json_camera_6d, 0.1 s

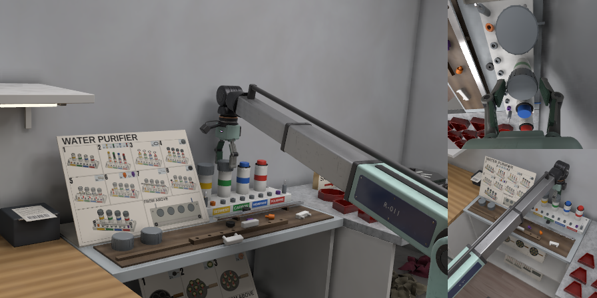R 6 47 1766, -6 98 17, -61 -17 78, 65. Base. Camera 495, 6 -98 -17
{"arm": {"position": [0.006, 0.047, 1.766], "rotation": [-0.792, 0.058, -0.608, -0.608, -0.171, 0.776], "gripper": 0.065}, "base": [0.000, 0.000, 0.000]}

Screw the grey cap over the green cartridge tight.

{"arm": {"position": [0.006, 0.047, 1.766], "rotation": [-0.791, 0.058, -0.609, -0.609, -0.171, 0.775], "gripper": 0.025}, "base": [0.000, 0.000, 0.000]}
